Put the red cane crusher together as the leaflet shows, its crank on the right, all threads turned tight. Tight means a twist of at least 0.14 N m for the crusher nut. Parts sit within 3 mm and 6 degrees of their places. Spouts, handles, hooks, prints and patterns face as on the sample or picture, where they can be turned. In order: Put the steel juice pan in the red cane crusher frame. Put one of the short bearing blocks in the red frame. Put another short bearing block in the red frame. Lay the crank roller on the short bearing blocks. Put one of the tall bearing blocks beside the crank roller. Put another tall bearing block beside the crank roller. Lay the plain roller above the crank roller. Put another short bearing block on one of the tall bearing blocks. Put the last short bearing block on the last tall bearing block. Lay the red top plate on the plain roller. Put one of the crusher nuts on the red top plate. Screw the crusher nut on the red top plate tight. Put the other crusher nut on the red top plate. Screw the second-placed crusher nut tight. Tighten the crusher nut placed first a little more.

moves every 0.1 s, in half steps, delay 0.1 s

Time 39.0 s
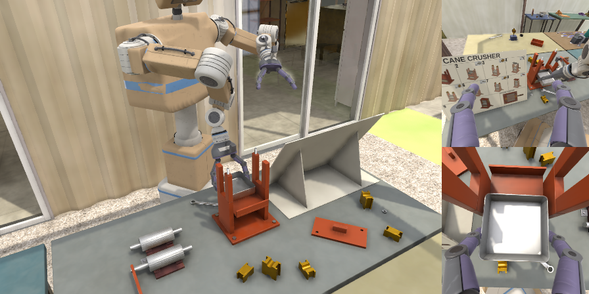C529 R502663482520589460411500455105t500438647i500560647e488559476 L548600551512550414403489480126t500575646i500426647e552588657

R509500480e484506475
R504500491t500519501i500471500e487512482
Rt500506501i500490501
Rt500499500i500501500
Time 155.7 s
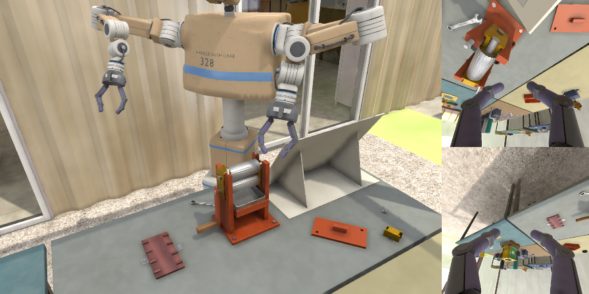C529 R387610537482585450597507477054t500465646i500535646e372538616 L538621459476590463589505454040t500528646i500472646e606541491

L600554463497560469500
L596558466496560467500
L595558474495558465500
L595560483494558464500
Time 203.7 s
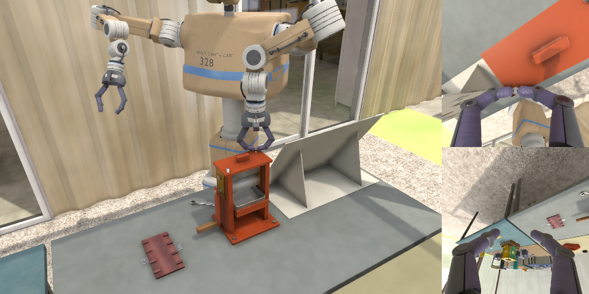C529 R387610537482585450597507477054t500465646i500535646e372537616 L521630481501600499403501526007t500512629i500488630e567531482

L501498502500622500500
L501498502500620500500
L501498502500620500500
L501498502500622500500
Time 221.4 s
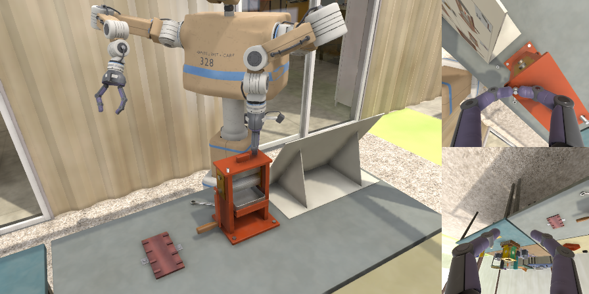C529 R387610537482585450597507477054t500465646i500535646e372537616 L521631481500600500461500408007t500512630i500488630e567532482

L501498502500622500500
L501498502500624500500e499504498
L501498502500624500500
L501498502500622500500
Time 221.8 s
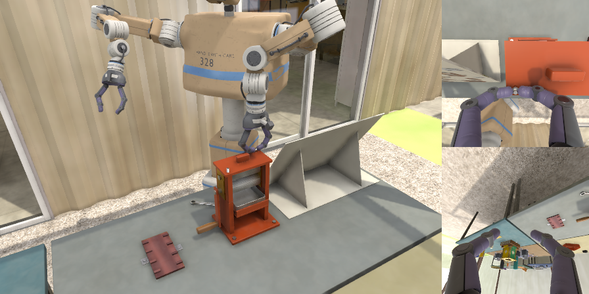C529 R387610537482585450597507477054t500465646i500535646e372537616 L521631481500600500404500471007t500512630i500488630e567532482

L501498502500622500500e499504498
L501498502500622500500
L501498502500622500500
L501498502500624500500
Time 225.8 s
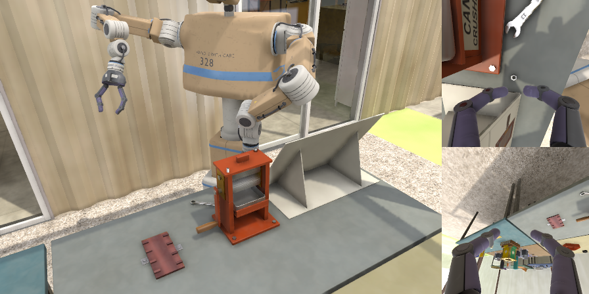C529 R387610537482585450597507477054t500465646i500535646e372537616 L520682504500600500437500578023t500520631i500481631e554577481

hold
hold
L503498501
L503502501500502500500t500498499i500501499
L503518501500508500500i500501500
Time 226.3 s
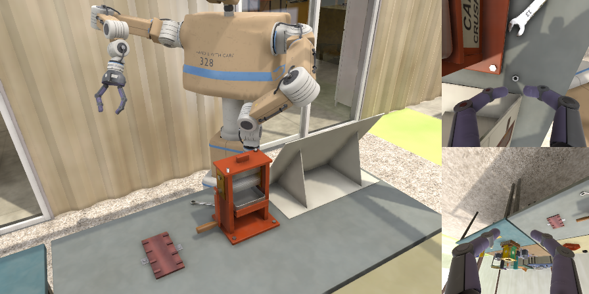C529 R386610537482585450597507477054t500465646i500535646e372537616 L520682504500600499437500577023t500520631i500481631e554577481

L500536500501512502500i500501500e501530509
L501548502501512502500e508544514
L503548501e505544516
L503536501
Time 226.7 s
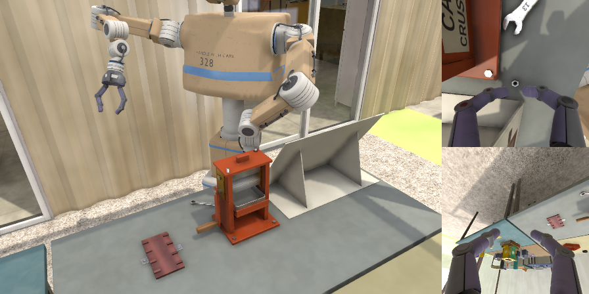C529 R386610537482585450597507477054t500465646i500535646e372537616 L520690504500600500442500582020t500519630i500482631e555584484

L501524502
hold
hold
L503498501
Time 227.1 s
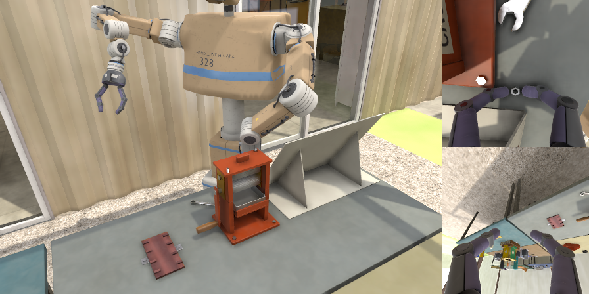C529 R386610537482585450597507477054t500465646i500535646e372537616 L520695504500600500442500582020t500519630i500482631e555586485

Lt500496500i500505500
L503498501500502500500
Lt500496500i500505500
Lt500497500i500505500
Lt500497500i500505500
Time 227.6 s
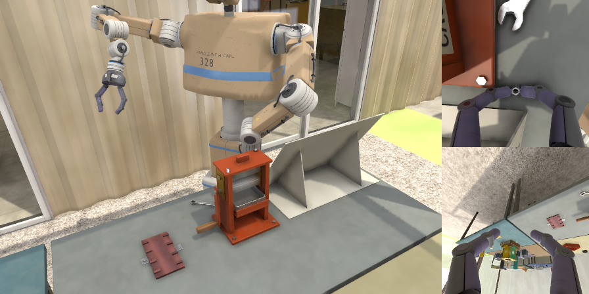C529 R386610537482585450597507477054t500465646i500535646e372537616 L520695504500600500443500582011t500514630i500487631e555586485

Lt500501500i500501500
Lt500500499i500503498
Lt500499498i500505497
Lt500497498i500506497
Lt500497499i500505498
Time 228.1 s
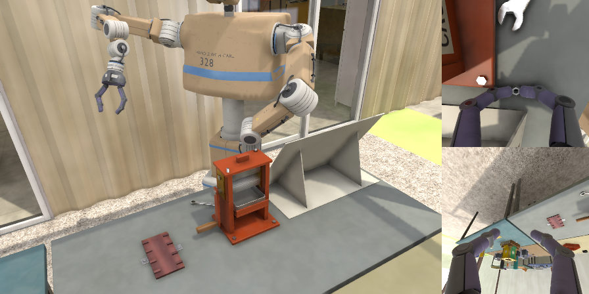C529 R386610537482585450597507477054t500465646i500535646e372537616 L520695504500600500443500582009t500514629i500488630e555586485

hold
hold
L501494502t500497499
L501490502500498500500
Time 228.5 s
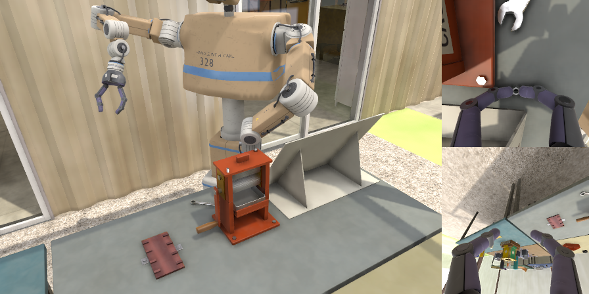C529 R386610537482585450597507477054t500465646i500535646e372537616 L520695504500600500443500582008t500514629i500489630e555586485

L500484500
L498480501498494501500t500498499i500503499
L493474504498482504500i500502499
L488470507498468508500
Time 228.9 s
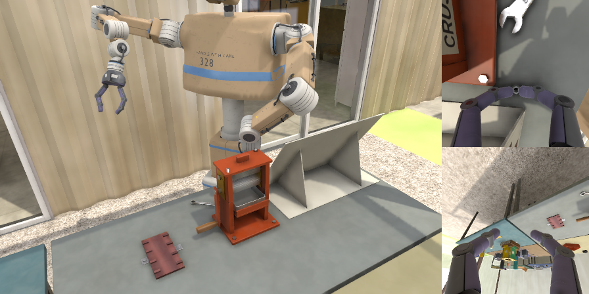C529 R386610537482585450597507477054t500465646i500535646e372537616 L519692504499600499440500580008t500513630i500489630e555585484

L479468508500454512500i500503499
L472466513501442513500
L468466513502436515500
L466464514502434518500
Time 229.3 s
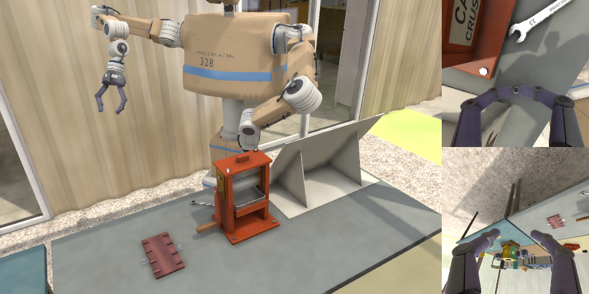C529 R386610537482585450597507477054t500465646i500535646e372537616 L513685506491600498416494554007t500513630i500489630e558584483

L466464514503434517500
L466464514506434517500t500498499
L466464514507434519500t500497499i500504498
L468464513510434520500
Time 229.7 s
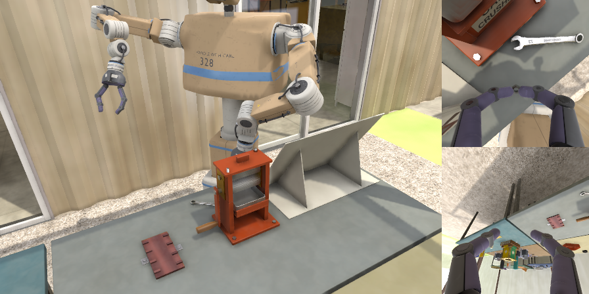C529 R386610537482585450597507477054t500465646i500535646e372537616 L506678508481598494402481509007t500513630i500489630e560586484

L468466513513434520500i500505498
L466466514513434520500t500496498
L466464514515436521500
L466462514515438521500
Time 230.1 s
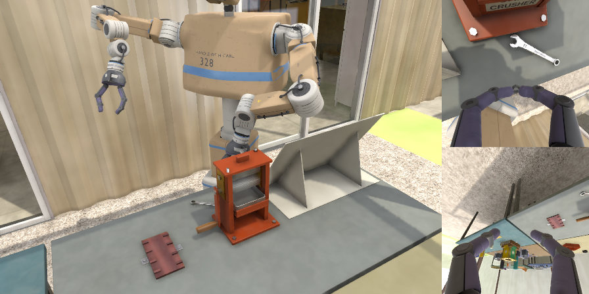C529 R387610537482585450597507477054t500465646i500535646e372537616 L498671511470595491412469463007t500513630i500489631e560588484

L471462511518438522500
L474462507520438521500
L480458498523438521500t500497498e503494498
L486456492524438520500i500506497e507488493
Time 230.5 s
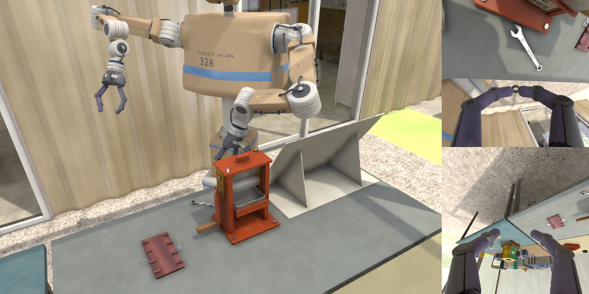C529 R386610537482585450597507477054t500465646i500535646e372537616 L491663513461591489443466425007t500513630i500489631e559588485

L492452486526438519500
L493450485526440519500
L495450484526442519500
L495450484529440520500
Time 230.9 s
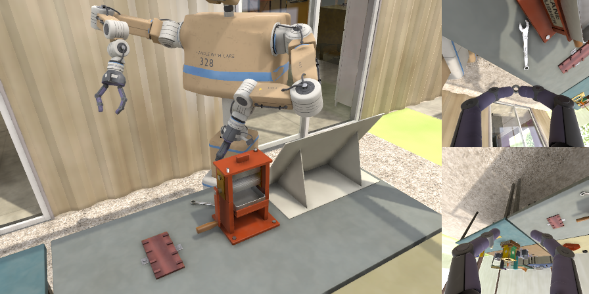C529 R386610537482585450597507477054t500465646i500535646e372537616 L489654510454588486485477404007t500513630i500489631e562585483

L495450484532440520500
L494450483532442520500
L494450483532444520500
L496450482534444521500
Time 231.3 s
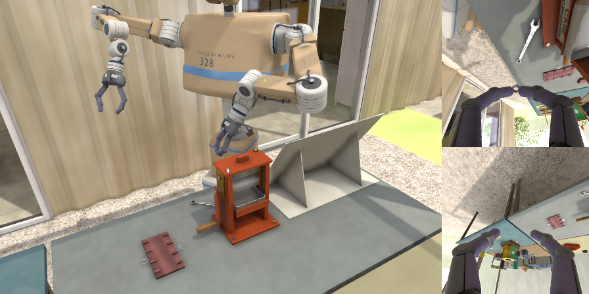C529 R386610537482585450597507477054t500465646i500535646e372537616 L487644506448584485528500404007t500513630i500489631e565581481

L500456477537444517500
L501460471540444515500
L504466465541446512500
L507470458541446510500
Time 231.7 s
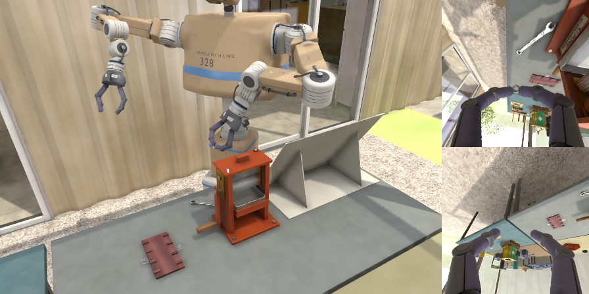C529 R386610537482585450597507477054t500465646i500535646e372537616 L486635500444582485561529426007t500513630i500489631e570577480

L509470454543444508500e533474496
L509470454545444507500
L509472454544446506500
L510474456543448504500
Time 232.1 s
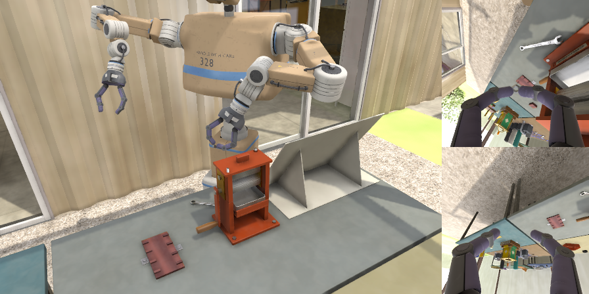C529 R387610537482585450597507477054t500465646i500535646e372537616 L487629491445583489581549468007t500513630i500489631e576572480

L510472456543446504500
L508472457543444504500
L507472455542444502500
L509474454540446501500
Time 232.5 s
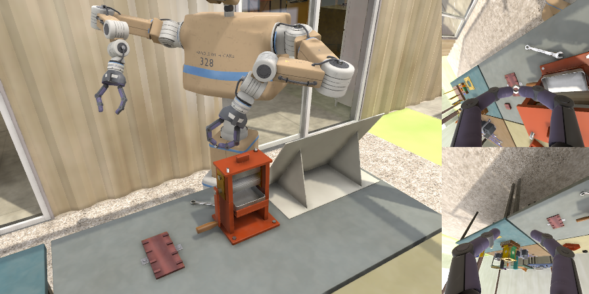C529 R387610537482585450597507477054t500465646i500535646e372537616 L489624481446584494582554518007t500513630i500489631e579569479

L510478456540444496500e494466494
L511484458537444491500t500498499i500504498e486454492
L512490459533446484500e466438488
L512496459530446476500e451436490
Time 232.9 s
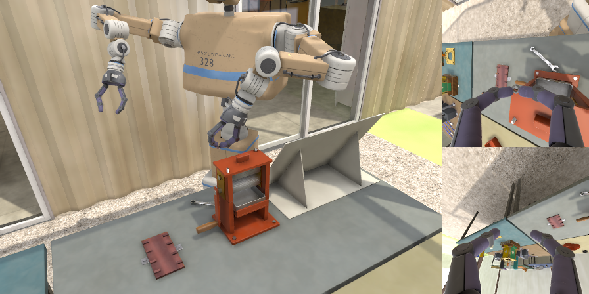C529 R387610537482585450597507477054t500465646i500535646e372537616 L491621472452588497568539562007t500513630i500489631e576560478

L514500458526444470500e437432494
L515502460522442467500e427434501
L518504461518442468500e420440508
L517502459515442467500e412446515
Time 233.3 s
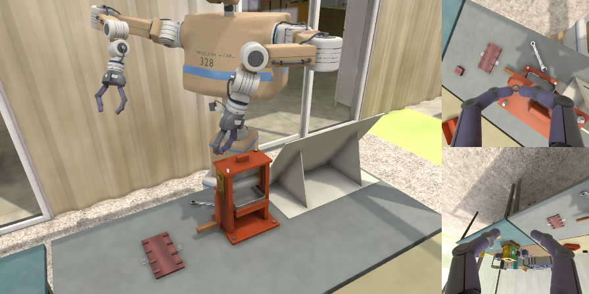C529 R386610537482585450597507477054t500465646i500535646e372537616 L494622463472596499542513590007t500513630i500489631e562547478

L515502460510444468500e404464520
L513502464505448471500e404478524
L512504474502458477500e421490524
L512500481501470483500i500505497
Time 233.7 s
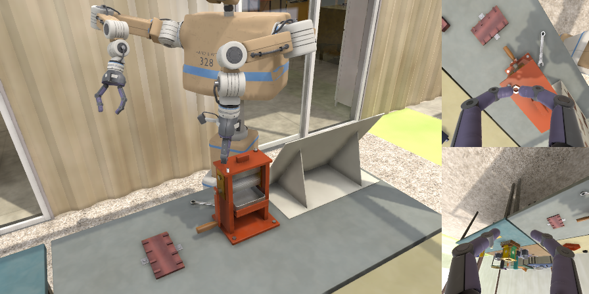C529 R386610537482585450597507477054t500465646i500535646e372537616 L497623454494600500505500600007t500513630i500489631e544541483

L509500492499486491500i500504497
hold
hold
L504498502500500500500i500503498
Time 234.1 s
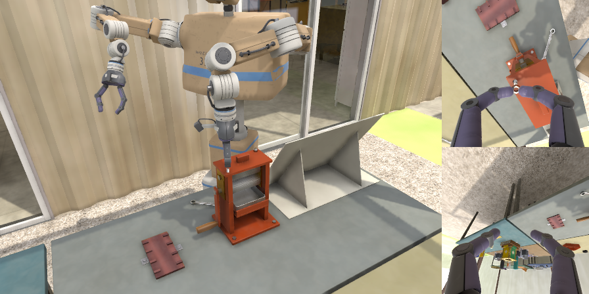C529 R386610537482585450597507477054t500465646i500535646e372537616 L498623452500600500496500600007t500513630i500489630e541541484

hold
hold
hold
hold
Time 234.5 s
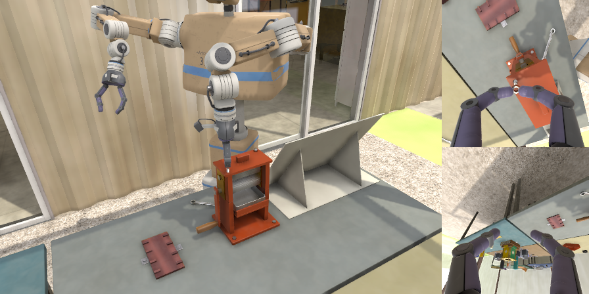C529 R386610537482585450597507477054t500465646i500535646e372537616 L498623452500600500496500600007t500513630i500489630e540541484

L506498506
hold
hold
hold
